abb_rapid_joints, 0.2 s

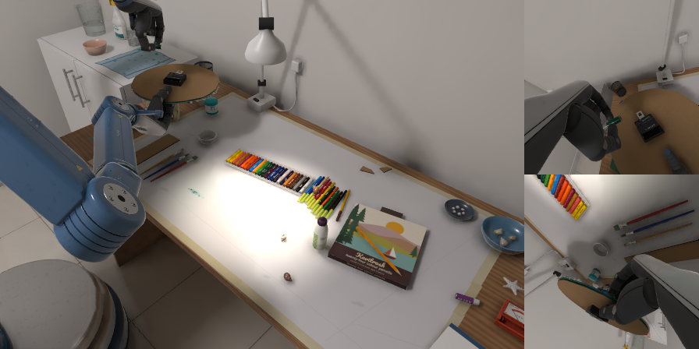R joints 18 50 -58 124 -9 -41 -122, 655 -125 935, 87 46 16, 14 8 -99, 0, tips 22 37 180, 28 57 162, 8 57 157, -15 56 154, -39 98 155. L joints 84 18 -91 106 49 -105 114, 700 -18 1057, 1 0 -100, -86 -51 -1, 1, tips 24 -50 155, 26 -80 156, 9 -64 89, -15 -61 80, -31 -59 72. Torso joints 471. Camera 37 -1118 1551, 56 53 -64, 68 -73 0
T_ROB_R: MoveAbsJ [17.5,50.4,-58.0,123.9,-8.8,-40.7,-121.8], vmax, fine, tool0;
T_ROB_R: g_MoveTo 0.0;
T_ROB_R: Set_thumb [22.1,37.3,179.5];
T_ROB_R: Set_index [28.5,56.8,162.4];
T_ROB_R: Set_middle [7.5,56.8,156.9];
T_ROB_R: Set_ring [-14.7,56.1,153.8];
T_ROB_R: Set_little [-39.0,98.2,155.3];
T_ROB_L: MoveAbsJ [83.9,18.4,-91.3,106.2,49.4,-105.4,114.3], vmax, fine, tool0;
T_ROB_L: g_MoveTo 0.7;
T_ROB_L: Set_thumb [23.9,-50.0,154.7];
T_ROB_L: Set_index [26.0,-79.7,155.7];
T_ROB_L: Set_middle [9.4,-64.2,88.5];
T_ROB_L: Set_ring [-14.6,-61.2,79.5];
T_ROB_L: Set_little [-31.0,-59.1,72.3];
Set_torso [471.2];

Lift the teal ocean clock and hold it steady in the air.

T_ROB_R: MoveAbsJ [17.7,50.4,-58.1,123.9,-8.5,-40.8,-121.7], vmax, fine, tool0;
T_ROB_R: Set_thumb [22.4,55.2,176.2];
T_ROB_R: Set_index [26.8,45.2,153.6];
T_ROB_R: Set_middle [8.1,53.3,154.5];
T_ROB_R: Set_ring [-14.9,56.5,153.9];
T_ROB_R: Set_little [-38.9,98.9,155.3];
T_ROB_L: MoveAbsJ [84.0,13.0,-92.9,101.1,49.6,-104.0,115.7], vmax, fine, tool0;
T_ROB_L: g_MoveTo 0.0;
T_ROB_L: Set_thumb [25.2,-54.8,153.1];
T_ROB_L: Set_index [26.8,-75.1,153.4];
T_ROB_L: Set_middle [9.4,-64.3,88.5];
T_ROB_L: Set_ring [-14.5,-61.0,79.5];
T_ROB_L: Set_little [-30.3,-59.1,72.3];
Set_torso [470.3];
